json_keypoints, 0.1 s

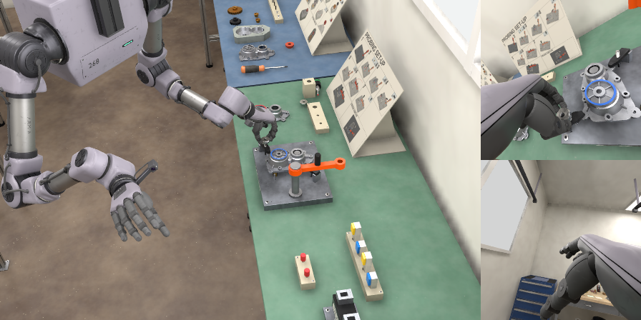R 569 -331 465, 88 -15 -44, 32 -50 80, 96, tips 15 -12 123, 26 105 124, 5 106 125, -16 106 122, -40 102 103. L 295 381 98, 0 -1 -100, -37 -93 1, 21, tips 16 -27 124, 22 -63 126, 5 -63 125, -12 -43 56, -28 -40 51. Base. Camera 1238 -793 1333, -51 56 -66, 78 63 -7
{"right": {"points": [462.7, -312.5, 517.6, 550.5, -301.6, 417.9, 587.1, -359.9, 511.3], "thumb": [15.0, -12.1, 123.1], "index": [25.9, 105.4, 124.4], "middle": [5.0, 106.3, 125.3], "ring": [-16.1, 106.2, 121.7], "little": [-39.7, 102.0, 103.2]}, "left": {"points": [294.7, 382.4, 217.6, 287.5, 361.8, 97.8, 302.9, 400.2, 97.5], "thumb": [15.6, -26.9, 124.3], "index": [21.9, -63.3, 125.5], "middle": [5.0, -63.2, 125.0], "ring": [-11.8, -42.5, 55.5], "little": [-27.7, -39.9, 50.7]}, "base": [0.0, 0.0, 0.000]}

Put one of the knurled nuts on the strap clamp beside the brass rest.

{"right": {"points": [462.7, -312.7, 517.6, 550.4, -301.5, 417.9, 587.2, -359.9, 511.2]}, "left": {"points": [294.7, 382.3, 213.2, 290.1, 368.7, 93.3, 300.0, 393.3, 93.1], "thumb": [17.9, -47.5, 118.2], "index": [20.9, -52.2, 122.1], "middle": [5.0, -54.4, 121.3], "ring": [-11.6, -41.9, 56.0], "little": [-27.4, -39.6, 51.2]}, "base": [-0.1, -0.2, 0.000]}
